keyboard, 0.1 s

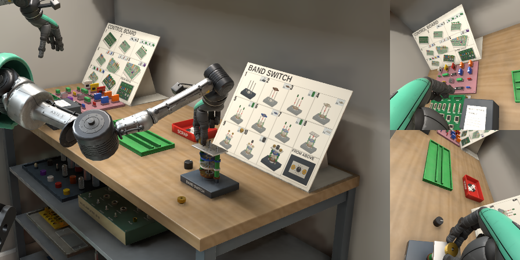R 25 551 1440, 0 100 0, -21 0 98, 16, tips 15 31 125, 24 61 126, 6 63 125, -10 40 66, -21 39 59. L -479 398 1846, 0 100 0, -32 0 -95, 96, tips 15 12 123, 21 -106 124, 4 -106 125, -13 -107 122, -28 -104 102. Base. Camera 1525, 0 34 94, 100 -1 0

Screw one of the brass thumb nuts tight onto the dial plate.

R> x16 thumb 1 10 -5 index 0 -5 -2 middle 0 -5 -3 ring 0 0 -1 little 0 0 -1
